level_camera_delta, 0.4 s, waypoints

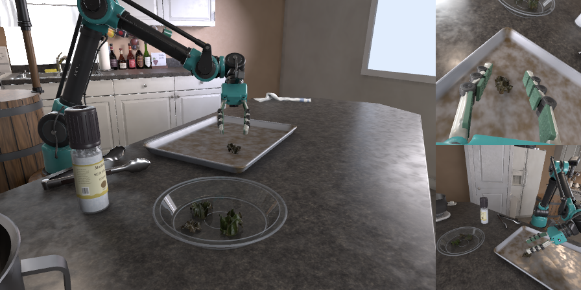R 48 259 909, -4 64 -77, -100 0 5, 60. Camera 338, 0 33 95, 100 0 0

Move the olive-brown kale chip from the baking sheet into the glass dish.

R504503517501501500500
